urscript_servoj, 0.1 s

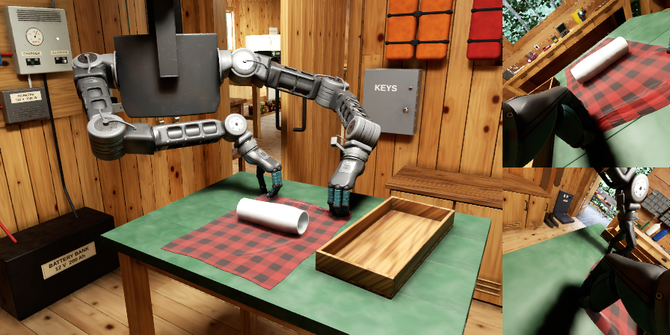R joints 60 -7 -94 93 -148 66 -129, 329 272 16, 1 2 -100, 58 82 2, 5, tips 15 33 125, 21 53 126, 4 54 126, -12 53 122. L joints 22 72 -34 93 99 -52 -45, 512 417 15, 0 0 -100, -68 73 0, 11, tips 15 -30 124, 21 -58 125, 4 -55 125, -12 -51 121. Torso joints 319. Base. Camera 1425 10 446, -94 18 -30, 19 98 -3
servoj([1.0532, -0.1254, -1.6335, 1.6165, -2.5808, 1.1494, -2.2453]) # right
rq_move(241) # right
set_thumb([0.015, 0.033, 0.125]) # right
set_index([0.021, 0.053, 0.126]) # right
set_middle([0.004, 0.054, 0.126]) # right
set_ring([-0.012, 0.053, 0.122]) # right
servoj([0.3927, 1.2586, -0.5954, 1.6217, 1.7194, -0.9030, -0.7823]) # left
rq_move(226) # left
set_thumb([0.015, -0.030, 0.124]) # left
set_index([0.021, -0.058, 0.125]) # left
set_middle([0.004, -0.055, 0.125]) # left
set_ring([-0.012, -0.051, 0.121]) # left
set_torso([0.319])
set_base([0.000, 0.000, 0.0000])

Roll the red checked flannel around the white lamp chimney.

servoj([1.0514, -0.1329, -1.6387, 1.5985, -2.5801, 1.1435, -2.2485]) # right
rq_move(255) # right
set_thumb([0.015, 0.041, 0.124]) # right
set_index([0.021, 0.047, 0.125]) # right
set_middle([0.004, 0.049, 0.126]) # right
set_ring([-0.012, 0.048, 0.122]) # right
servoj([0.3935, 1.2496, -0.5990, 1.6193, 1.7135, -0.8998, -0.7803]) # left
rq_move(255) # left
set_thumb([0.015, -0.036, 0.124]) # left
set_index([0.021, -0.055, 0.125]) # left
set_middle([0.004, -0.051, 0.125]) # left
set_ring([-0.012, -0.048, 0.122]) # left
set_base([0.000, 0.000, 0.0001])
